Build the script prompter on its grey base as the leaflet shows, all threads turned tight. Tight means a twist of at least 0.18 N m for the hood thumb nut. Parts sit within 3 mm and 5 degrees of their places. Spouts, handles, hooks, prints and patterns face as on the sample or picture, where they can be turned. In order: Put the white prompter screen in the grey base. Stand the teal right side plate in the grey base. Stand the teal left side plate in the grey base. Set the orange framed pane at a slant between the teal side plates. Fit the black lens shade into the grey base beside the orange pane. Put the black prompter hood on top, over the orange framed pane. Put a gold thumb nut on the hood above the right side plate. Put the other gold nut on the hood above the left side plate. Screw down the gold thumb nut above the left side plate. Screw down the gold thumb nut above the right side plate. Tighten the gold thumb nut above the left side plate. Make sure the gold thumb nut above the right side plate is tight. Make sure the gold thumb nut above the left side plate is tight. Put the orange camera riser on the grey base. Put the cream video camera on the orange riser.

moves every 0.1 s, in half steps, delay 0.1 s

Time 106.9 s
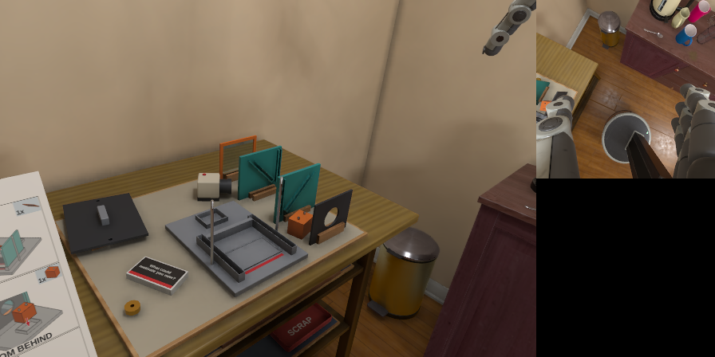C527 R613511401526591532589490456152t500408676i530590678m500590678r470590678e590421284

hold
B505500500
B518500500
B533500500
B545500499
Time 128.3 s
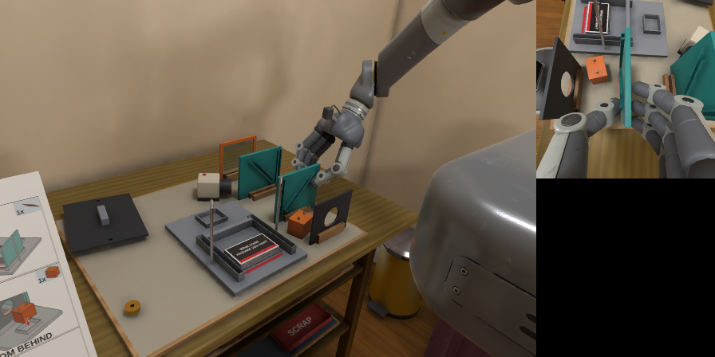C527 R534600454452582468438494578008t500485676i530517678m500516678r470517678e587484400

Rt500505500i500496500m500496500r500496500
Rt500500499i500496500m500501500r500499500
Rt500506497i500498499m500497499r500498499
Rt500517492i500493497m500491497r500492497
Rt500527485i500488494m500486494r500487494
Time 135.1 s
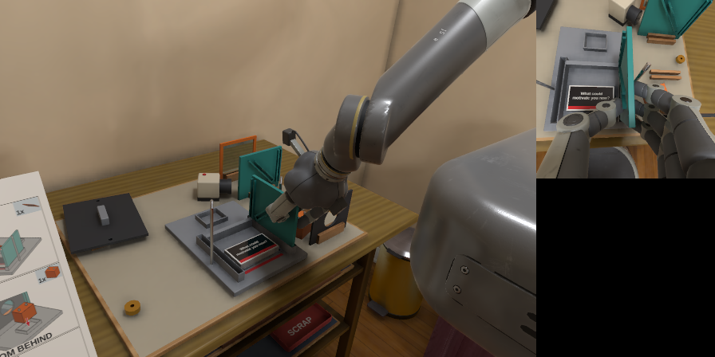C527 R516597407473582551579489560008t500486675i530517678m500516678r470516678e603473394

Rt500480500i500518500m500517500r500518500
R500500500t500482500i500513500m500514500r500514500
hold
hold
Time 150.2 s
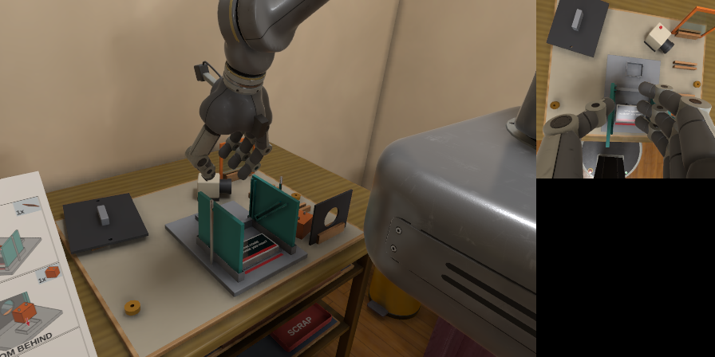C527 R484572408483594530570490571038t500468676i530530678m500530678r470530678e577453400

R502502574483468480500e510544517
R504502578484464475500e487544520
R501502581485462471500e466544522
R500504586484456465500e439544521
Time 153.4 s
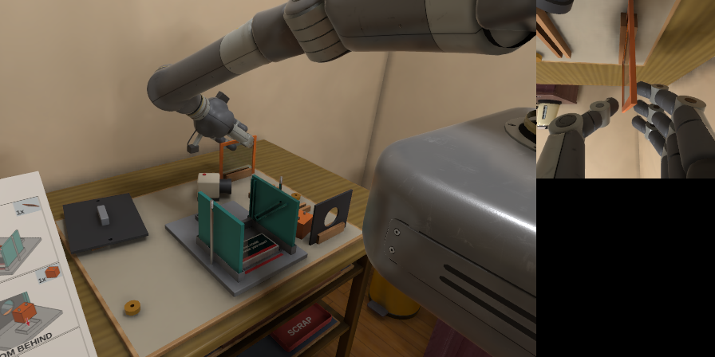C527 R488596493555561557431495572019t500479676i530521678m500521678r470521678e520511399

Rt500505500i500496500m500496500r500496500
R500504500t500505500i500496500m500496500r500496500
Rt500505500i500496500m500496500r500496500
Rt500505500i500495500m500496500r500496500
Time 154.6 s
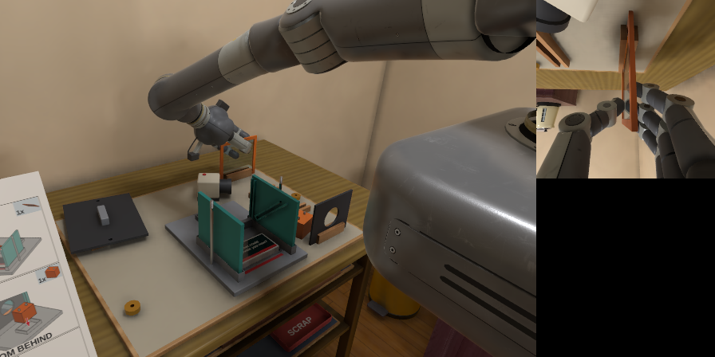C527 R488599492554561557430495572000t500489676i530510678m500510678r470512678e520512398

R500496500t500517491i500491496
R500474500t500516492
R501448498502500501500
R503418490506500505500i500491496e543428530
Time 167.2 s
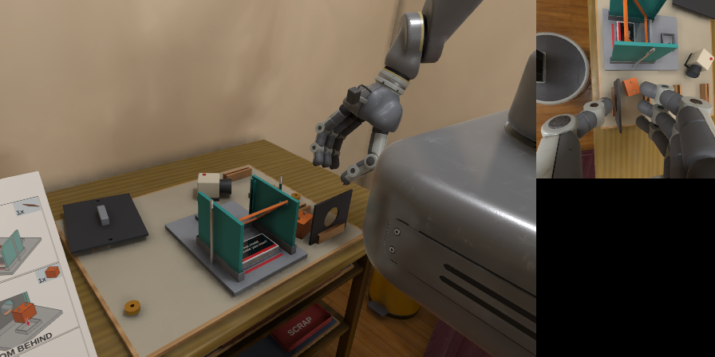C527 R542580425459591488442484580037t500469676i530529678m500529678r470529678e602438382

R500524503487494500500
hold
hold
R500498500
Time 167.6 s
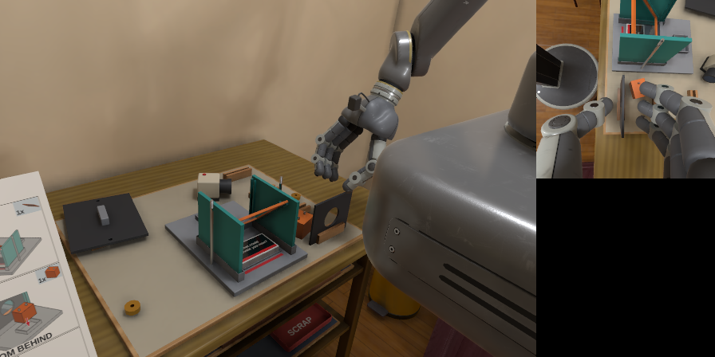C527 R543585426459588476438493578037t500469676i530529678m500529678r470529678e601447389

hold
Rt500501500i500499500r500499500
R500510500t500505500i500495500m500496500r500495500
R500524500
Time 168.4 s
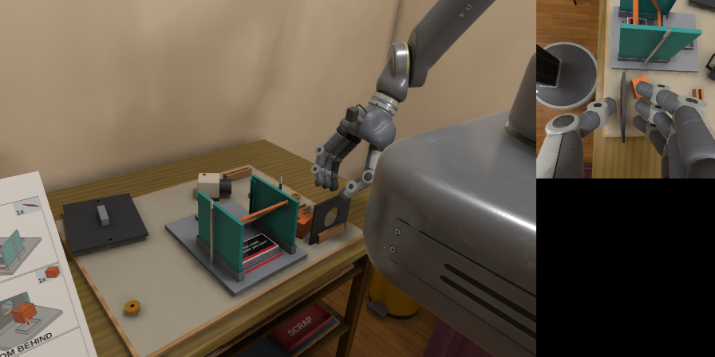C527 R543593426459588476438493578025t500475676i530522678m500523678r470522678e601454393

R500534500t500505500i500495500m500496500r500495500
R500532500t500505500i500495500m500496500r500495500
R500522500t500505500i500495500m500496500r500495500
Rt500505500i500495500m500496500r500495500
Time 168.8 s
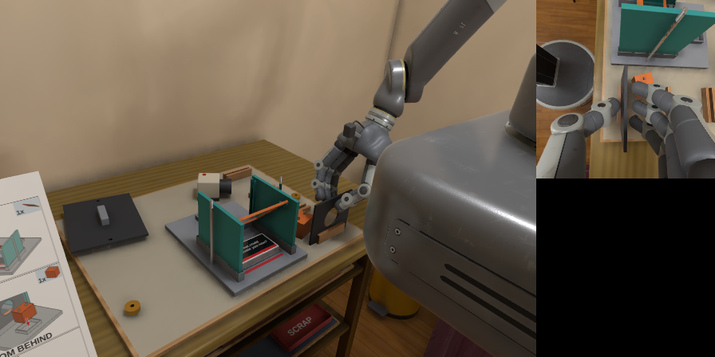C527 R543600426459588476438493578015t500481676i530516678m500519678r470516678e601459395

Rt500505500i500495500m500496500r500495500
Rt500505500i500494500m500496500r500494500
Rt500505500i500494500m500495500r500494500
Rt500500499i500499499m500495500r500499499
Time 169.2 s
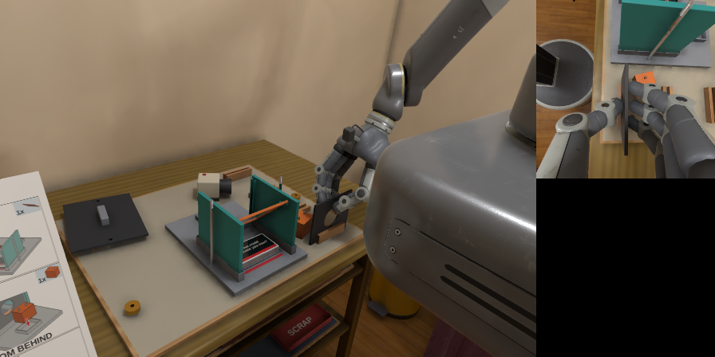C527 R543601426459588476438493578006t500485676i530511679m500515678r470511679e601459395

Rt500500499i500500499m500495500r500500499
Rm500495500
Rt500508497i500495498m500498499r500495498
Rt500519492i500490496m500493496r500489496
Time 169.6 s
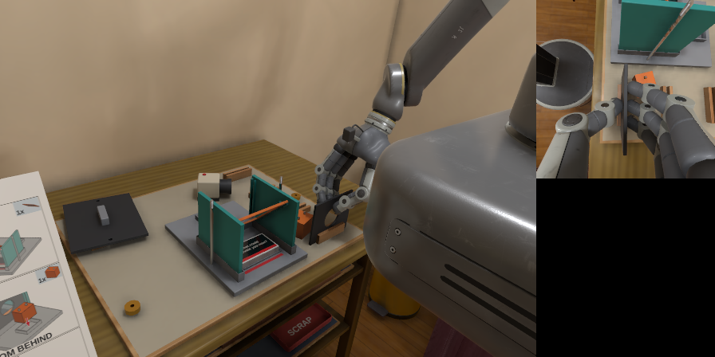C527 R543601426459588476438493578002t500484676i530511678m500510678r470511678e601459395

Rt500528486i500485494m500488494r500485494
Rt500528484i500484493m500487493r500484493
Rt500527485
R501486498m500487494
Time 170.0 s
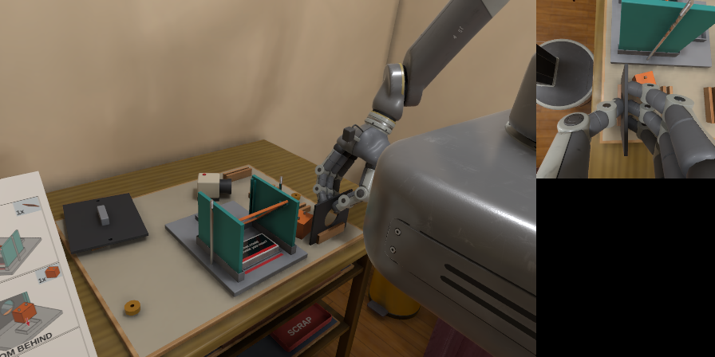C527 R543601426459588476438493578000t500487675i530509678m500509677r470509678e601459395

R500464500e506476485
R498438499
R496416499
R488404499499500502500
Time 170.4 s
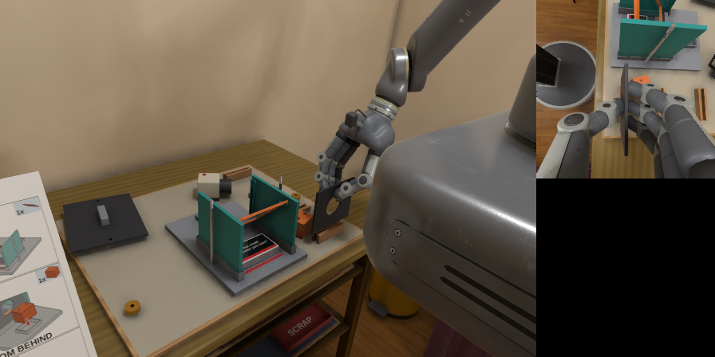C527 R543588426459588476438493578000t500487675i530509678m500509677r470509678e602449390

R480400497
R468404493
R450410493
R432426491496500502500
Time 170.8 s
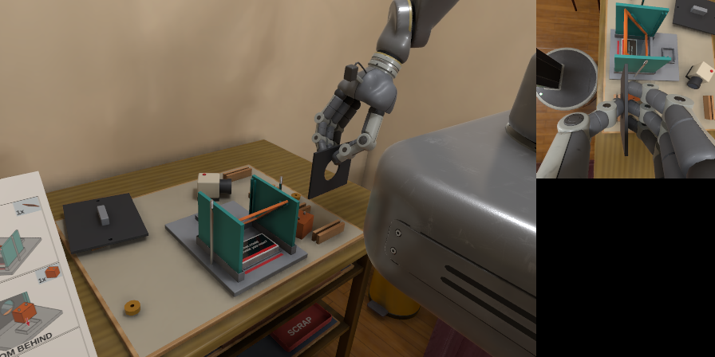C527 R537569425459588476438492578000t500487675i530509678m500509677r470509678e599438383

R416444489
R404464487498500503500
R398484485
R396496484498500503500
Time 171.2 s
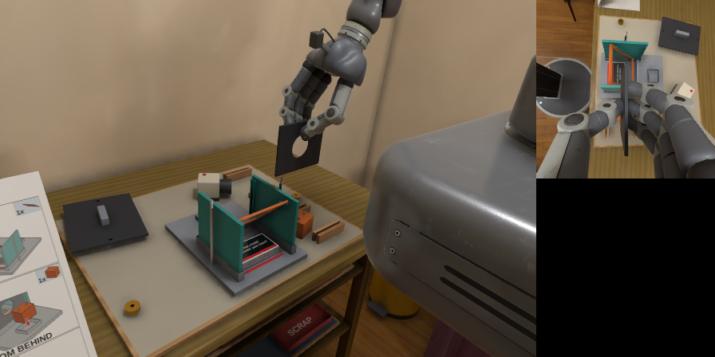C527 R515558422458587475438493578000t500487675i530509678m500509677r470509678e587430382

R396502484
R402510486e457518527
R410520487
R433526489500500503500
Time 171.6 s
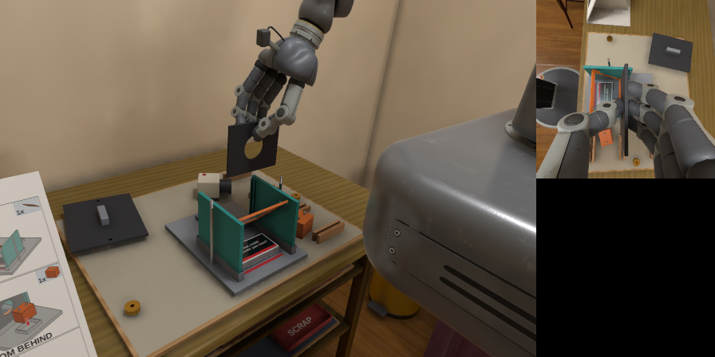C527 R493560419457586474438493579000t500487675i530509678m500509677r470509678e576434388

R462532494
R486524499
R498510499
hold
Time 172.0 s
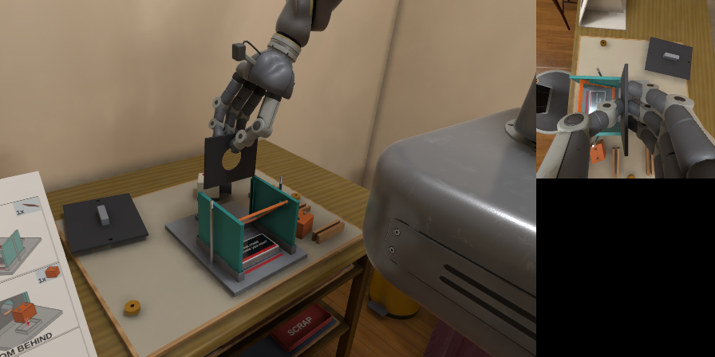C527 R488565418456586474438493578000t500487675i530509678m500509677r470509678e573438391

hold
R500500500
R500502500
R498506499502502501500
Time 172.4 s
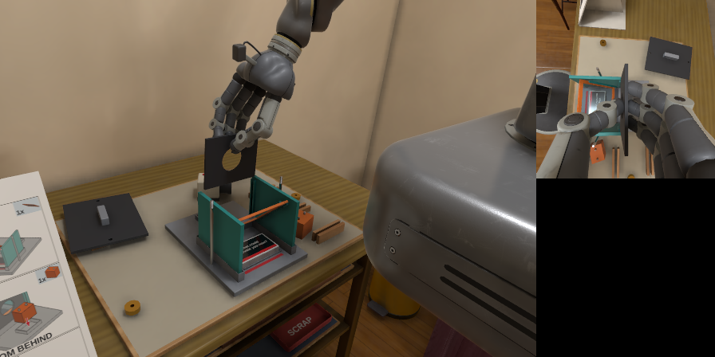C527 R488566418456586474438492578000t500487675i530509678m500509677r470509678e573438391

R500508500
R503506502
R502506501501500498500
R498506496504500495500
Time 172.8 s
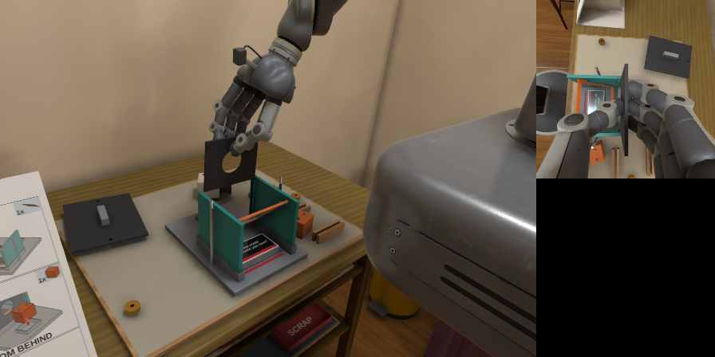C527 R488567418456586475439492579000t500487675i530509678m500509677r470509678e573438391

R495506494504500495500
R495504496505500496500
R498506499
R500508500
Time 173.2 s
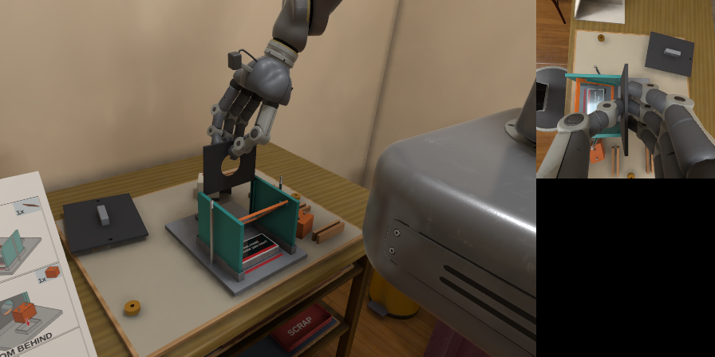C527 R487569418458588478439491579000t500487675i530509678m500509677r470509678e571437391

R500508500
R500508500
R500506500
Rt500526486i500483492r500483492
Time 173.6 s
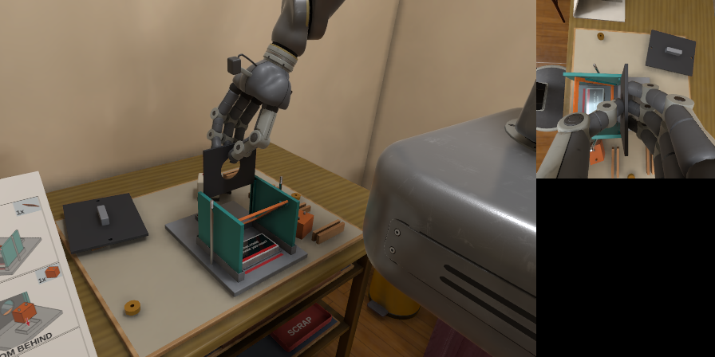C527 R487570418458588478439491579000t500487675i530509678m500509677r470509678e570438391

hold
R501500498
hold
R500510500
R500524500
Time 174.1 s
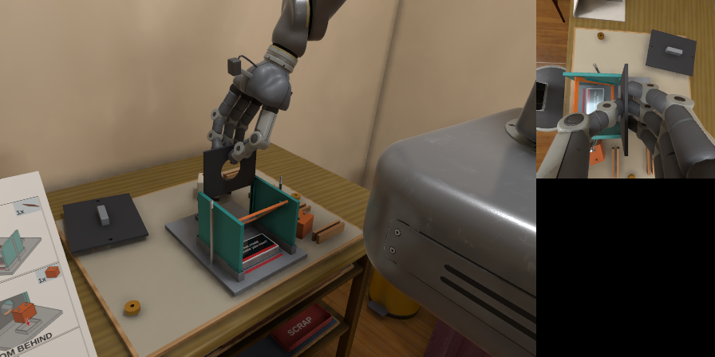C527 R487571418458588478439491579000t500487675i530509678m500509677r470509678e570439392

R500536500
R500542500
R498544499
R500544500
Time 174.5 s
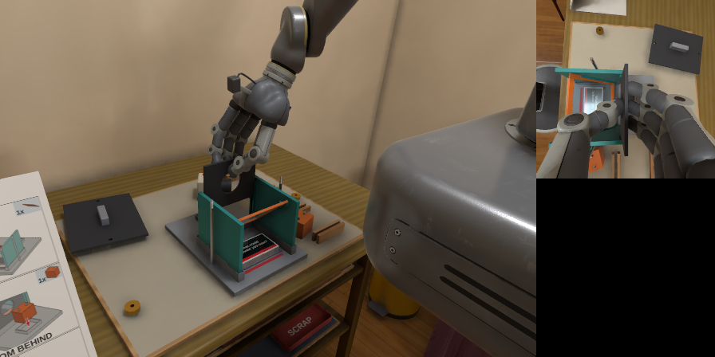C527 R487580417458588477439491579000t500487675i530509678m500509677r470509678e569445396

R500544500
R500542500
R501534498
R501526498
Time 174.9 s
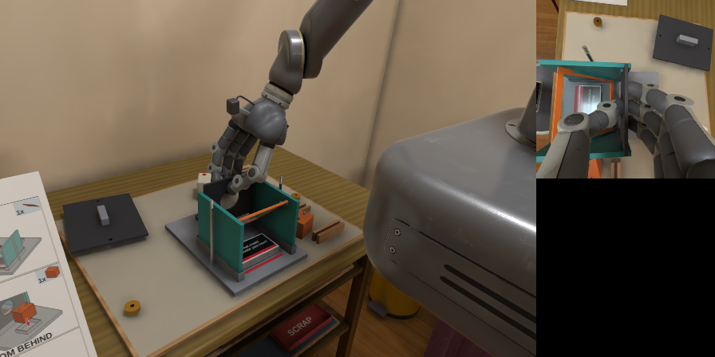C527 R487590417458588477439491579000t500487675i530509678m500509677r470509678e568452400

R500518500
R500514500
hold
R500502500
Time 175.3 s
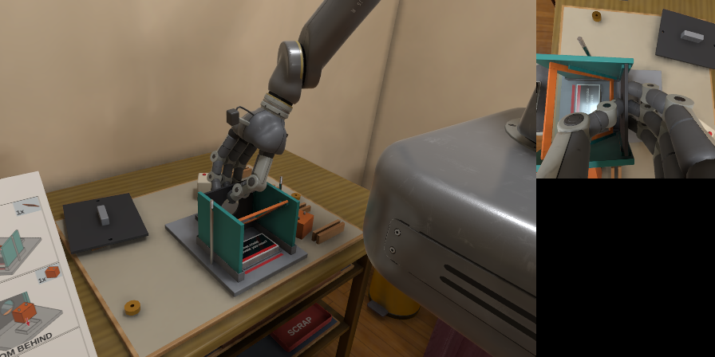C527 R487592417458588478439491579000t500487675i530509678m500509677r470509678e568454401

hold
hold
R500500500
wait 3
Rt500521490i500486494m500490496r500486494
Rt500508497i500495498m500496499r500495498
R500502500t500499500i500501500m500501500r500501500
Rt500498500i500502500m500502500r500502500
Rt500497500i500503500m500503500r500503500
Rt500496500i500504500m500504500r500504500
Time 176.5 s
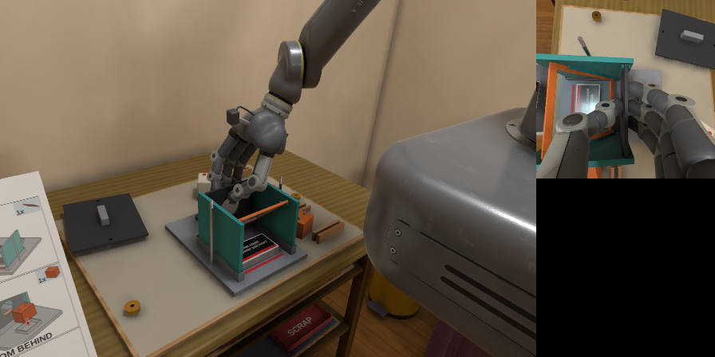C527 R487593417458588478439491579004t500485676i530512678m500512678r470512678e568454401

Rt500488500i500512500m500511500r500512500
Rt500483500i500518500m500517500r500518500
Rt500487500
Rt500492500
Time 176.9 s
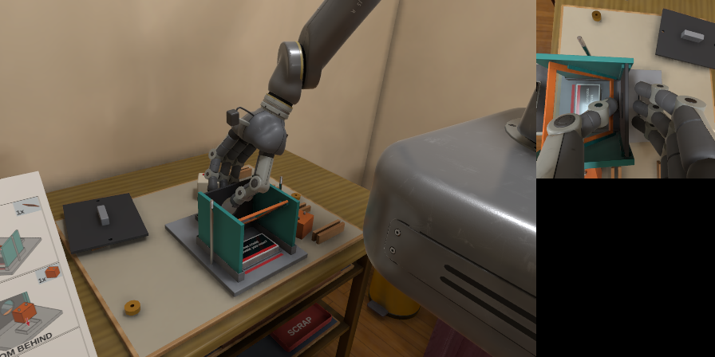C527 R487593417458588478439491579029t500473676i530525678m500525678r470525678e568454401

Ri500503500
hold
Rm500501500
hold
R500498500
R500480500
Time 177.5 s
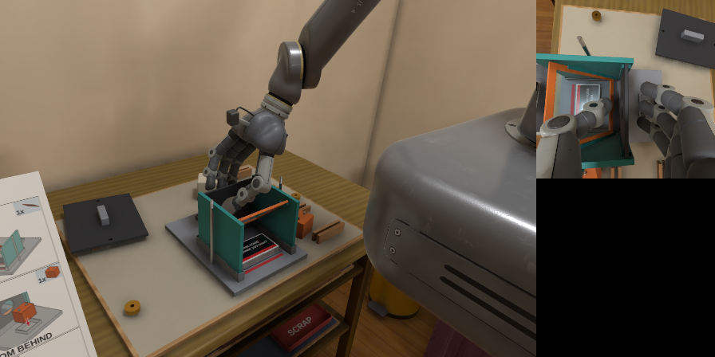C527 R487593417458588478439491579040t500467676i530530678m500530678r470531678e568454401

R498460499
R487444500501496498500
R469440501502490497500
R432464506505474494500
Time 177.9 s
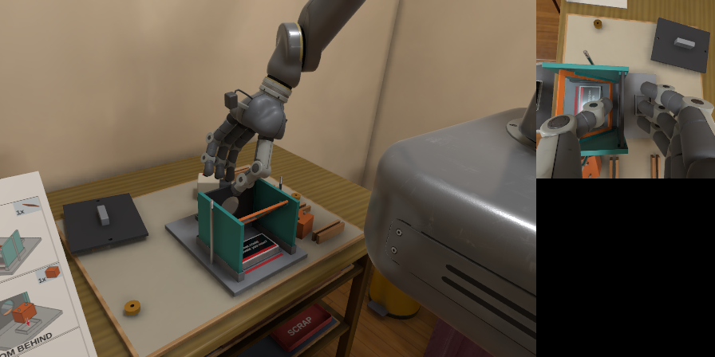C527 R485583418459589478437491577040t500467676i530530678m500530678r470531678e567448398

R402494511508458489500
R385510513511448486500
R382512511515444486500
R384510507520440487500
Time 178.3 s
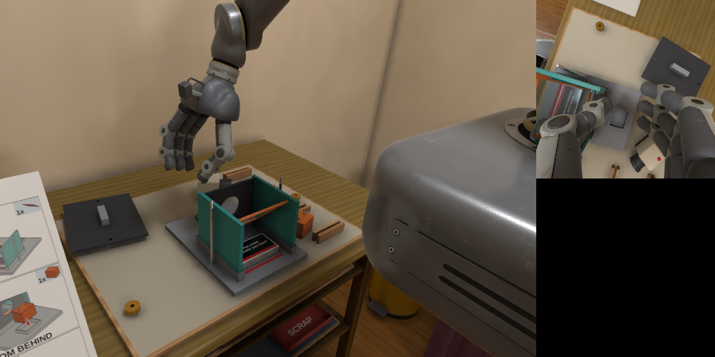C527 R464582420475593473415492552040t500467676i530530678m500530678r470531678e547450397

R386510509521436489500
R386516509523434493500
R388526508525434494500
R394536507524438498500
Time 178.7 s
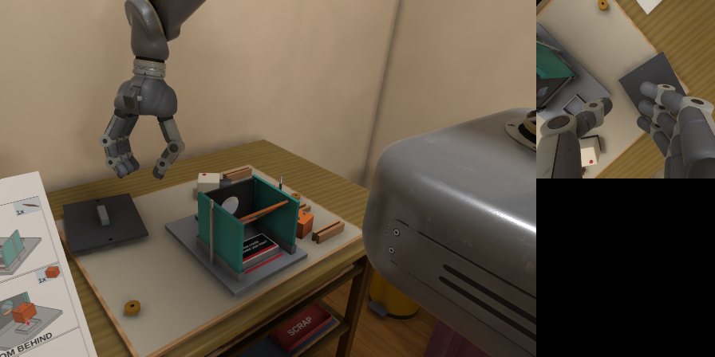C527 R436586422496598482400495498040t500467676i530530678m500530678r470531678e512468391

R401548508523442503500
R423562509520448503500
R444572505518458503500
R468564503514470505500
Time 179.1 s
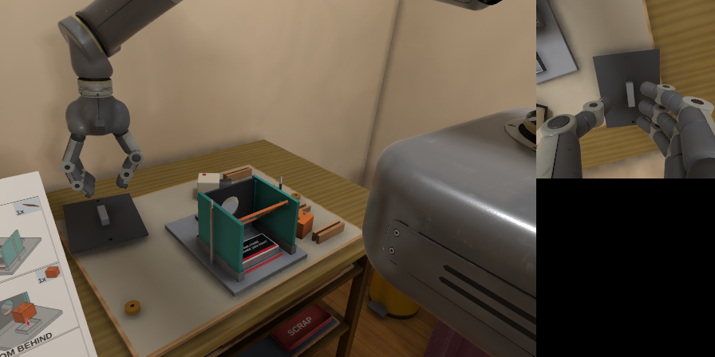C527 R418598424500600495409498459040t500467676i530530678m500530678r470531678e496487382

R488548503509482504500
R498526506505492504500
R500510503
hold
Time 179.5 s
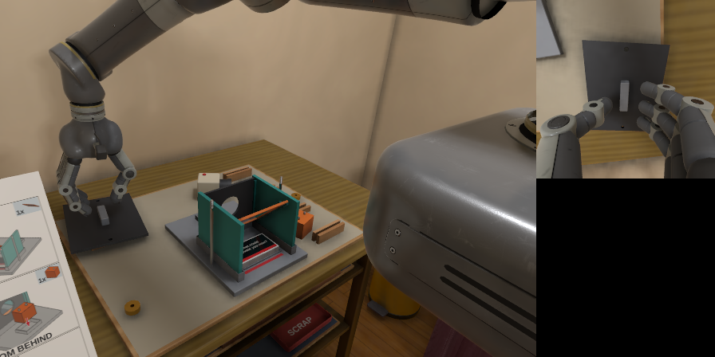C527 R417605424498600499413498451040t500467676i530530678m500530678r470531678e495492381

hold
R502516501t500504500i500497500m500497500r500496500
R502534501t500505500i500495500m500496500r500495500
R501540498t500505500m500496500r500495500
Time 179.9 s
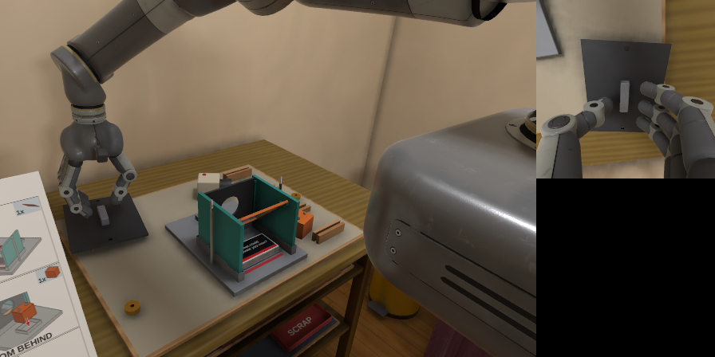C527 R417607424498600499413498451037t500469676i530529678m500529678r470529678e495493382

R500532500t500505500i500495500m500496500r500495500
R500516500t500505500i500495500m500496500r500495500
R500506500t500505500i500495500m500496500r500495500
Rt500505500i500495500m500496500r500495500
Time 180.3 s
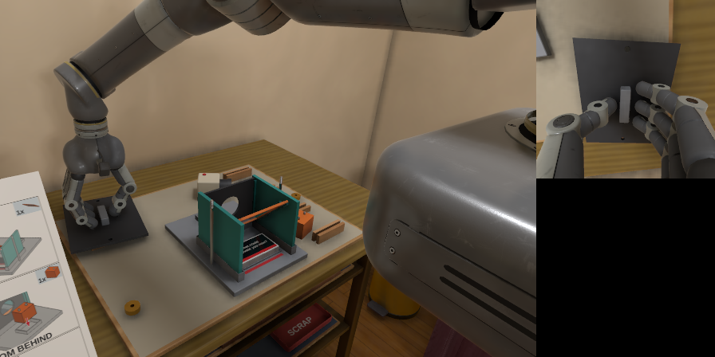C527 R417613424498600499413498451026t500475676i530523678m500524678r470523678e494498381

Rt500505500i500495500m500496500r500495500
Rt500505500i500495500m500496500r500495500
Rt500505500i500495500m500496500r500495500
Rt500505500i500495500m500496500r500495500
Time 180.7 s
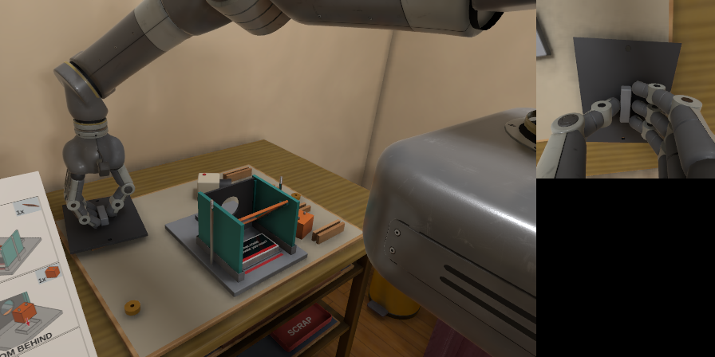C527 R417613424498600499413498451015t500480676i530517678m500519678r470517678e494498381

Rt500500499i500500499m500496501r500500499
Rt500499499i500501499m500496500r500500499
Rt500502499i500499499m500500499r500498499
Rt500513496i500493498m500496498r500492498
Rt500524490i500487496m500491496r500487496
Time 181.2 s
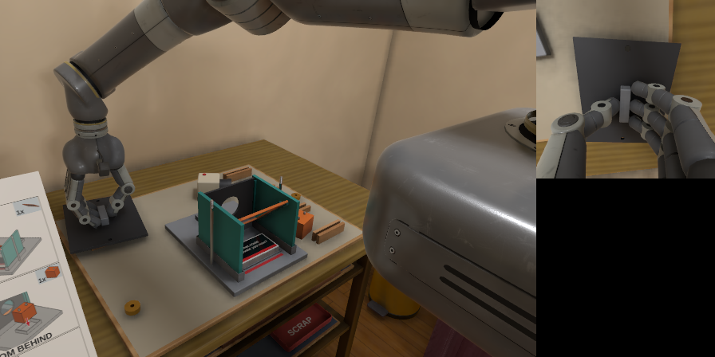C527 R417613424498600499413498451012t500481676i530516678m500516678r470516678e494498381

R500496500t500530485i500484494m500485494r500484494
R500476500i500484494
R501450498500506500500t500528486
R508422499500516500500i500483494r500484494
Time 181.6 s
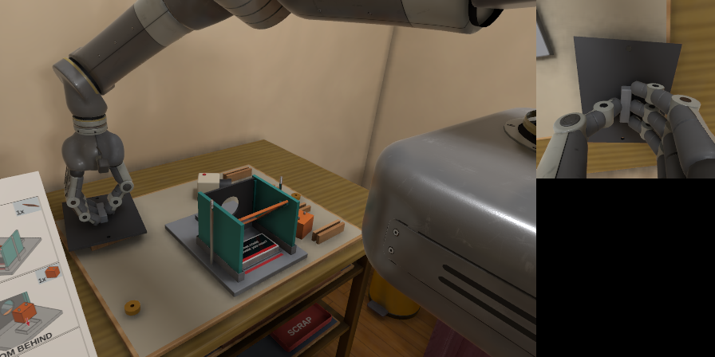C527 R417608424498600499412498453010t500483675i530516678m500516677r470515678e495493381

R517404498500526500500r500484493e523406513
R530396493500534500500e536394515
R547402488498540499500e544388508
R566414485498544499500
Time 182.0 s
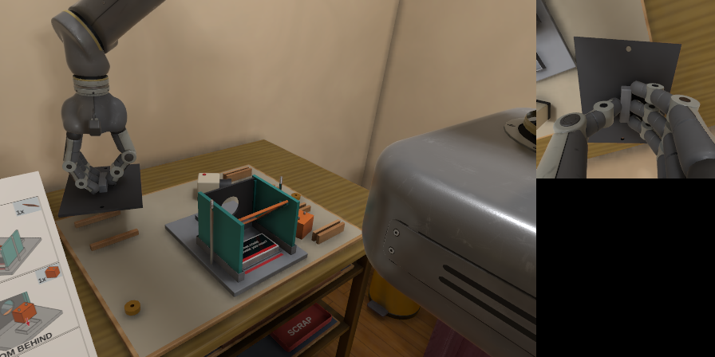C527 R423587423497600500403497476010t500483675i530516678m500516677r470515678e502470384

R582428482498548499500
R596448480498550499500
R603464477498550499500
R607478475498552499500
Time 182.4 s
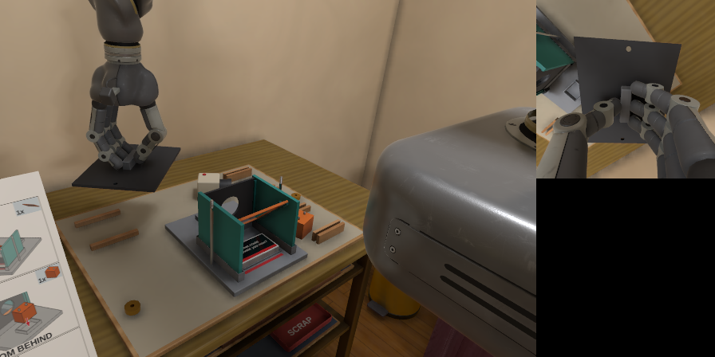C527 R440575419497600501400497508010t500483675i530516678m500516677r470515678e512451383

R608488474498552499500
R609494475498550499500
R608498477498548499500
R607500475498546499500
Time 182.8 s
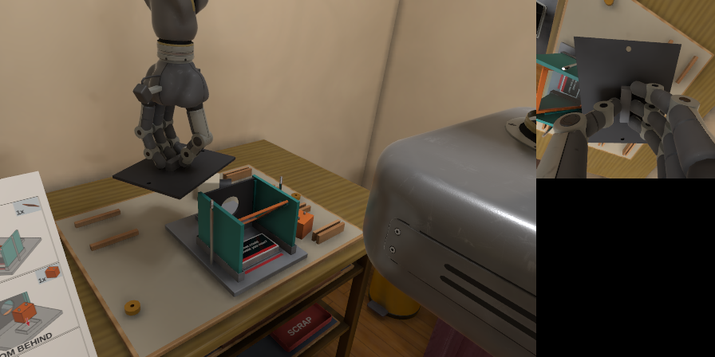C527 R464573413497600502411497546010t500483675i530516678m500516677r470515678e524434378

R608500477498542499500
R604500476498536499500
R594504479498530499500
R569510485498522499500
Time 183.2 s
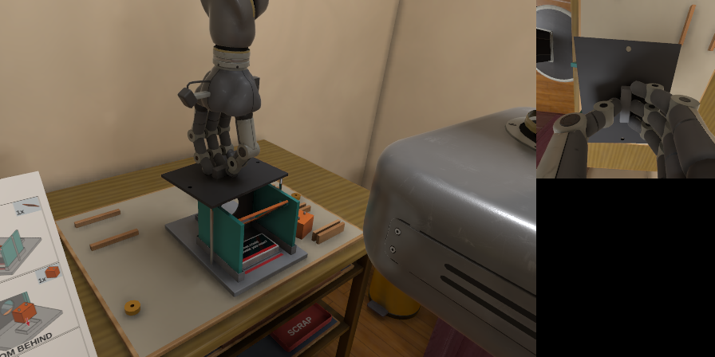C527 R487573408498600502430497571010t500483675i530515678m500516677r470515678e533424372

R543512490500512497500
R519508495500506497500
R504502498t500527487i500483493m500486495
hold
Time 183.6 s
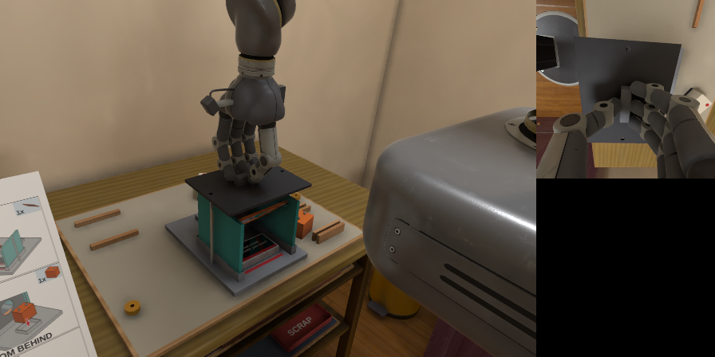C527 R496575406498600502436497577010t500483675i530515678m500516677r470515678e536422371

hold
R500500500500498500500
R500504500500496500500
R501508498500496503500
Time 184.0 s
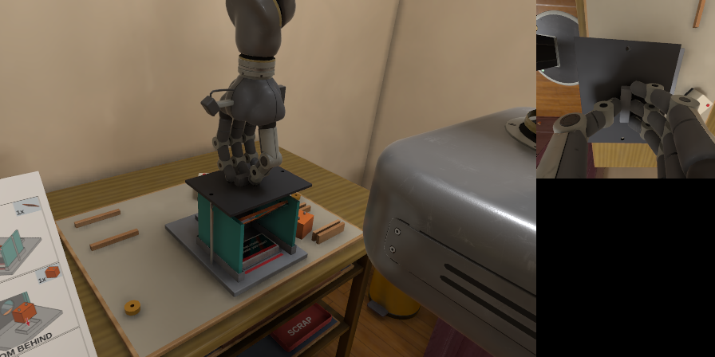C527 R496576406499600502435498576010t500483676i530515678m500515678r470515678e536423371

R501508498
R501508498
R500510500
R500510500
